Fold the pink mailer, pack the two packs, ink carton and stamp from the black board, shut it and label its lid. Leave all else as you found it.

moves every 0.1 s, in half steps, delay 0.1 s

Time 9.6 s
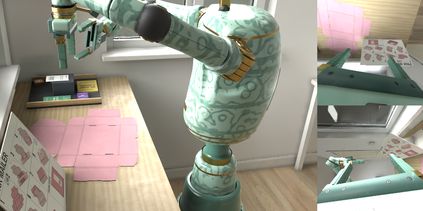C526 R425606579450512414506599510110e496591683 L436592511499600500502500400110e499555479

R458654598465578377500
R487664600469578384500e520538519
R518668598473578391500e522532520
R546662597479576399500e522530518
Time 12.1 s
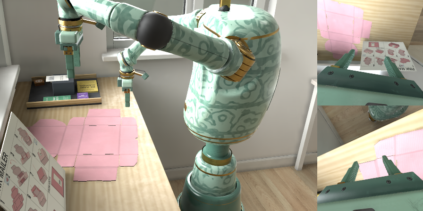C526 R469692641500600500507500400056e511611694 L442607514499600500503500400087e500560472

R501518499499500499473 L539594520
R500518500500500500471 L539594520501498499488
R501518501 L539594520
R503516500 L538594521500498500489
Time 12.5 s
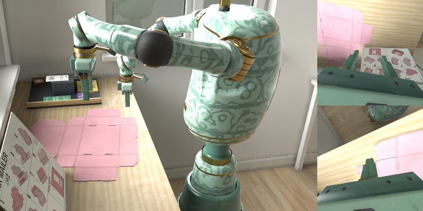C526 R469696641501600500507500400000e511613693 L450628519500600500504500400065e500570467

R501514499 L538594521
R500512500 L539594520501500499489
R500510500 L539594520
R501510499 L539594520501498501488
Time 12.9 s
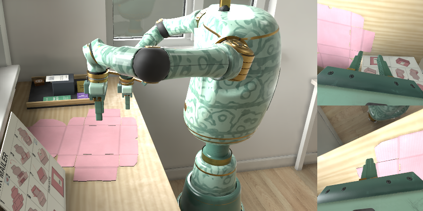C526 R469699641501600500507500400000e510614692 L458650523500600500504500400043e499580466

R501510499 L538594521
R501510501 L538594521500500500489
R500510503 L539594520500500500500
R500510500 L539594520500498500490
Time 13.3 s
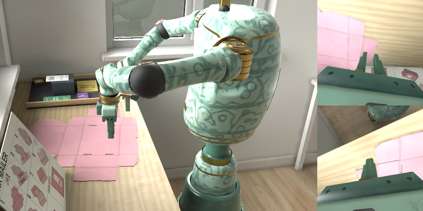C526 R470701641501600500507500400000e510615692 L465669527500600500505500400020e497588467

R501510499 L539594520
R501510499 L539592520501498501490
R500510500 L536588520
R501510501 L532584516
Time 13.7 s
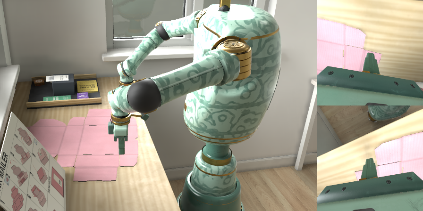C526 R469704641501600500507500400000e510617691 L474692532500600500506500400000e495604472

R500510500 L520574511
R500510500 L507560504
R501514499 L503542500
R501516499 L501524499
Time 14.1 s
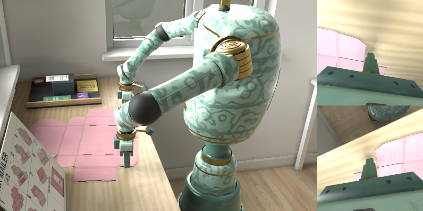C526 R469707641500600500507500400000e510618690 L477706534500600500506500400000e496614475

R501510501 L501510499
L500504500
hold
hold
R500502492 L499502510
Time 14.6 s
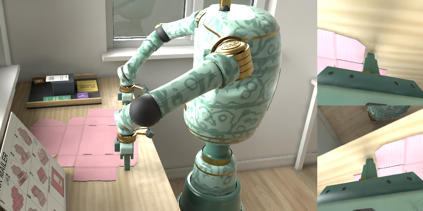C526 R470708640500600500507500400000e510619690 L477707534499600500506500400000e496614475

R502500483 L498502517
R502500480 L497502521
R499500483 L498500517
R498496490 L498496511501500499500
